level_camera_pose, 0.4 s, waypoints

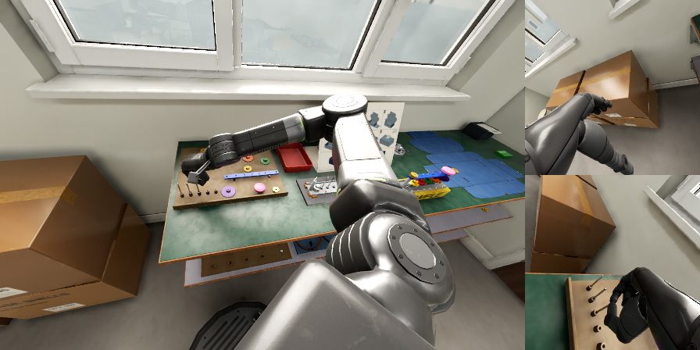R -181 482 395, -8 100 4, -89 -9 45, 0, tips 18 38 105, 19 52 107, 7 44 64, -10 41 57, -22 41 52. L -446 312 16, 0 100 0, 71 0 -70, 96, tips 15 12 123, 21 -106 124, 4 -106 125, -13 -107 122, -28 -104 102. Base. Head -46 41. Camera 560, 8 73 68, 99 -10 0
R455621349492600504411491545000t500500500i500500500m500500500r500500500l500500500 L388578254500600500571500430096t500500500i500500500m500500500r500500500l500500500 B500500500 E500500

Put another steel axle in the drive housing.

R472610351492600504410492544000t502514492i503488491m500501499r500502499l500501499
